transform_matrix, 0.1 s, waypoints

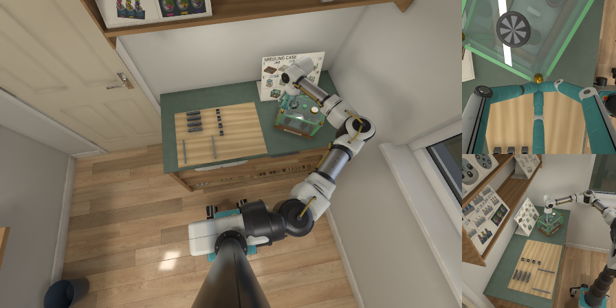R 625 -439 242, 0 0 -100, -86 51 0, 0, tips 0 -7 200, 5 2 200, -5 2 200. Base. Camera 32 -21 1164, 35 -5 -93, -17 -99 -1
matrix: -0.511 -0.860 -0.003 0.625 -0.860 0.511 0.000 -0.439 0.002 0.002 -1.000 0.242; gripper: 0.000; thumb: 0.000 -0.007 0.200; index: 0.005 0.002 0.200; middle: -0.005 0.002 0.200
base: 0.000 0.000 0.000

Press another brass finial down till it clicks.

matrix: -0.510 -0.860 -0.002 0.625 -0.860 0.510 0.000 -0.434 0.002 0.002 -1.000 0.244; thumb: 0.000 -0.001 0.197; index: -0.003 -0.002 0.197; middle: 0.003 -0.002 0.197
base: 0.031 -0.036 0.000
